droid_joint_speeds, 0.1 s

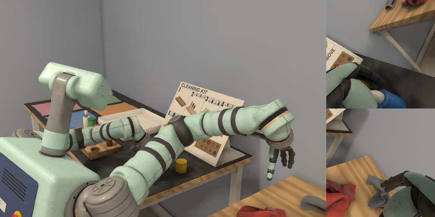R joints 125 13 84 102 -17 -139 -28, 527 -440 1032, 0 0 -100, 100 0 0, 81, tips 13 -10 103, 18 89 104, 3 90 105. L joints 80 42 -44 116 86 -107 80, 537 29 852, 0 0 -100, -85 53 0, 52, tips 13 -7 105, 17 -71 106, 3 -71 105. Torso joints 106. Base. Camera -238 -751 1461, 68 66 -32, 70 -72 0

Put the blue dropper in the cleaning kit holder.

[0.00, 0.00, 0.00, 0.00, 0.00, 0.00, 0.00, 0.00, 0.000, 0.000, 0.000, 0.000, 0.000, 0.000, 0.000, 0.000, 0.000, 0.00, 0.00, 0.00, 0.00, 0.00, 0.00, 0.00, 0.38, -0.001, -0.026, 0.001, 0.000, 0.016, 0.000, 0.000, 0.026, 0.000, 0.000, 0.000, 0.000, 0.00]
